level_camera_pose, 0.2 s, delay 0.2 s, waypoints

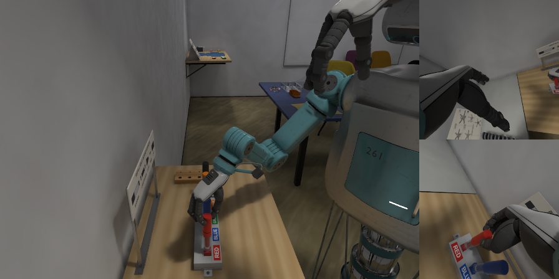R -8 501 559, -1 100 -2, -86 -2 -50, 18, tips 15 31 124, 24 63 125, 6 64 124. L 189 82 382, 0 100 0, 85 0 53, 96, tips 15 12 123, 21 -106 124, 4 -106 125. Base. Camera 1465, 0 43 90, 100 1 0
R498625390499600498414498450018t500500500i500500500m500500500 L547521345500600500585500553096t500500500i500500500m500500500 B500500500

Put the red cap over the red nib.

R498625390500600499414499450021t500497500i500502501m500502501
